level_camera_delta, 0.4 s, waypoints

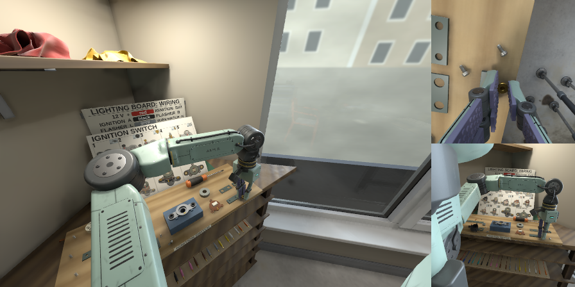R 111 440 408, 2 100 0, 71 -1 -71, 11. Base. Camera 484, 0 47 88, 100 0 0

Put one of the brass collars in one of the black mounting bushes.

R464451489500513500497 B500500500
